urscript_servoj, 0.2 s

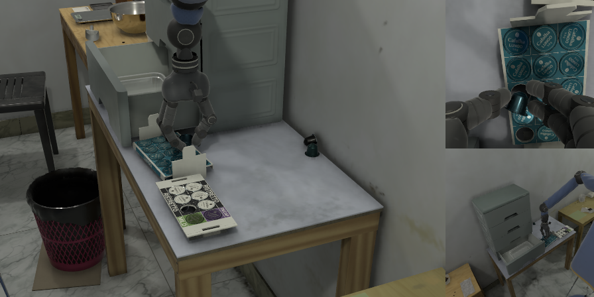R joints 89 30 -120 104 -61 -8 -13, 684 -129 43, -1 1 -100, -100 8 1, 21, tips 0 -23 177, 15 17 177, -15 23 178. Torso joints 789. Base. Camera 224 -1342 695, 37 81 -46, 91 -42 0
servoj([1.5593, 0.5161, -2.0909, 1.8207, -1.0584, -0.1333, -0.2183])
rq_move(220)
set_thumb([0.000, -0.023, 0.177])
set_index([0.015, 0.017, 0.177])
set_middle([-0.015, 0.023, 0.178])
set_torso([0.789])
set_base([0.000, 0.000, 0.0000])

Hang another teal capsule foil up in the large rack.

servoj([1.5625, 0.5183, -2.0894, 1.8222, -1.0608, -0.1313, -0.2189])
rq_move(200)
set_thumb([0.000, -0.030, 0.177])
set_index([0.015, 0.027, 0.178])
set_middle([-0.015, 0.031, 0.178])
set_base([0.000, 0.000, -0.0003])
